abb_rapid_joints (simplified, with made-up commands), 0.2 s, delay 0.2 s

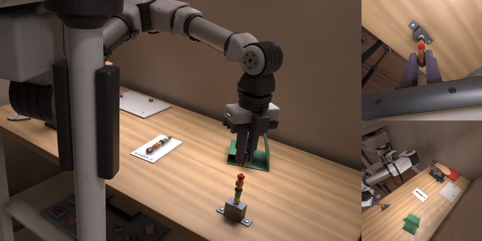R joints 4 109 87 120 72 83 -161, 408 -378 167, 1 -1 -100, 60 -80 1, 14. Torso joints 625. Base. Camera -351 -400 572, 89 20 -41, 26 -96 9
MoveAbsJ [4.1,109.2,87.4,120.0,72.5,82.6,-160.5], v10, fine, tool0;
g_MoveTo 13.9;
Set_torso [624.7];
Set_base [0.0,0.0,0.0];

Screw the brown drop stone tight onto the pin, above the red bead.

MoveAbsJ [4.7,108.2,89.7,120.8,74.6,81.0,-161.4], v50, fine, tool0;
g_MoveTo 0.0;
